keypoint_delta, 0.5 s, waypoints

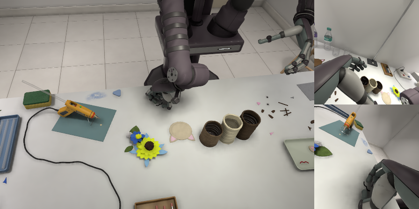R 45 726 596, -2 100 1, -86 -2 50, 10, tips 16 23 122, 16 61 123, 6 35 80, -9 32 71, -22 31 62. L 406 444 599, -80 51 -32, -41 -8 91, 114, tips 15 24 137, 21 -109 141, 4 -109 141, -13 -110 136, -28 -111 118. Camera 722, 4 77 64, 100 -5 0

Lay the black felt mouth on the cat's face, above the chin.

R500502500492500504508500496t500505500i501491500m500500501r501500500l500500500 L500500500499500500499500500
